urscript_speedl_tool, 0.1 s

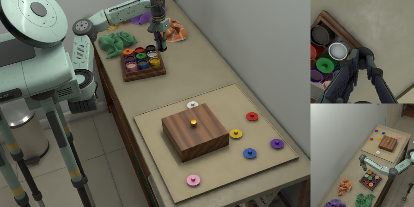R -99 1149 1767, 0 100 -1, 82 0 -58, 14. Base. Camera 1290, -8 65 75, 99 12 0

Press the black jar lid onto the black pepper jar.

speedl(in_tool([0.079, -0.219, -0.027, 0.00, 0.00, 0.00]), a=5)
rq_move(254)
set_base([0.000, 0.000, 0.00])
